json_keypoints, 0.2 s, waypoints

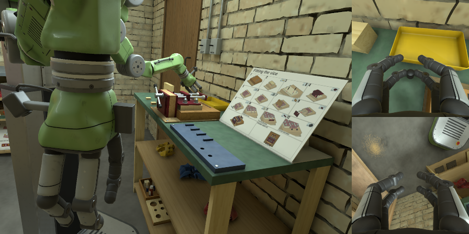R 469 -385 961, -1 0 -100, -35 94 1, 27, tips 18 -22 147, 18 22 147, -18 22 147, -18 -22 147. L 254 686 929, 35 63 -69, 84 -54 -7, 30, tips 18 23 146, 18 -23 147, -18 -13 144, -18 15 145. Base. Camera 646 -554 1153, -37 88 -29, 91 40 8
{"right": {"points": [469.3, -385.8, 1081.0, 476.7, -407.4, 960.9, 460.5, -363.2, 961.1], "thumb": [18.1, -21.6, 147.0], "index": [18.4, 21.6, 146.6], "middle": [-18.4, 21.7, 146.5], "ring": [-18.4, -21.7, 147.0]}, "left": {"points": [212.4, 610.7, 1012.2, 275.0, 672.9, 927.1, 233.4, 699.9, 930.8], "thumb": [18.4, 23.1, 146.1], "index": [18.4, -22.7, 147.0], "middle": [-18.4, -13.1, 144.2], "ring": [-18.4, 14.7, 144.7]}, "base": [0.0, 0.0, 0.000]}

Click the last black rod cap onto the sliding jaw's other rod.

{"right": {"points": [469.3, -385.4, 1081.2, 476.9, -407.1, 961.0, 460.5, -362.7, 961.3], "index": [18.4, 21.7, 146.5], "middle": [-18.4, 22.1, 146.5], "ring": [-18.4, -21.8, 147.1]}, "left": {"points": [267.3, 599.3, 1040.1, 314.8, 638.5, 934.1, 274.4, 667.4, 938.5], "thumb": [18.4, 23.2, 146.1], "index": [18.4, -22.6, 147.1], "middle": [-18.4, -1.1, 139.0], "ring": [-18.4, 1.9, 139.2]}, "base": [0.1, 0.1, 0.000]}
